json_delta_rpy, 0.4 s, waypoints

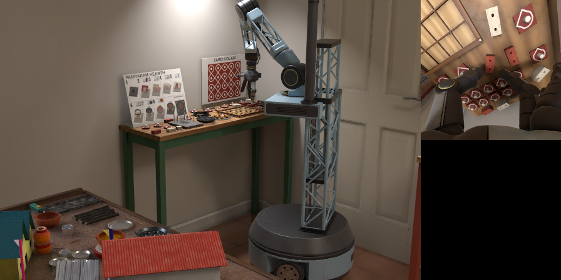R 474 -470 75, 2 -3 -100, 54 -84 4, 31, tips 0 -28 176, 30 124 157, 0 26 178, -30 124 157. Base. Camera -699 3164 770, 36 -90 -25, -93 -37 0

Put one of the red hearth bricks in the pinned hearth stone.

{"arm": {"position": {"x": -0.6, "y": 0.8, "z": -35.0}, "thumb": {"thumb_x": 0.0, "thumb_y": 0.1, "thumb_z": 0.1}, "index": {"index_x": 0.0, "index_y": 0.6, "index_z": 0.0}, "middle": {"middle_x": 0.0, "middle_y": 0.1, "middle_z": -0.1}, "ring": {"ring_x": 0.0, "ring_y": 0.6, "ring_z": 0.0}}, "base": {"forward": -0.2, "left": 0.0, "turn_left": 0.0}}
